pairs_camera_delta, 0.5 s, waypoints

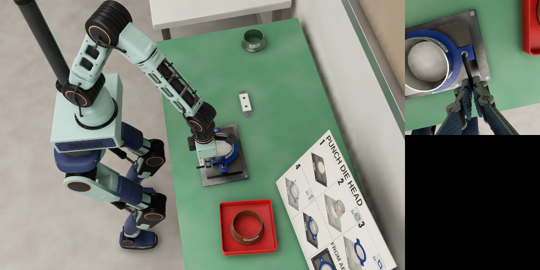R 19 95 1542, 8 52 85, 16 84 -52, 5. Base. Camera 1446, -8 -53 -85

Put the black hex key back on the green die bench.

position x=+0 y=+3 z=-2 rotation rx=+0.2 ry=-4.3 rz=-6.2 grip=-4 | base forward=+0 left=+0 turn_left=-0.1
